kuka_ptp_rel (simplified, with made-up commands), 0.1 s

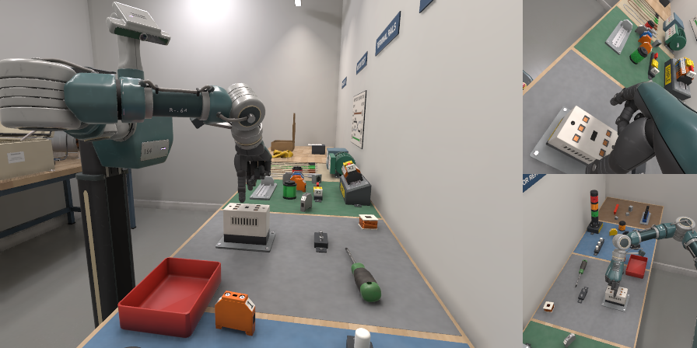R joints 101 57 -100 102 127 -67 -60, 472 -126 128, 0 0 -100, -14 99 0, 64, tips 15 -6 124, 18 101 125, 5 45 95, -10 40 66, -21 39 60. Torso joints 596. Base. Camera 713 -770 302, -30 94 -19, 95 30 0

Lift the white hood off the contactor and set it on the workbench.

GRIP(96.0)
SET_index({index_x 2.3, index_y -0.3, index_z 0.0})
SET_middle({middle_x 0.2, middle_y 1.7, middle_z 0.1})
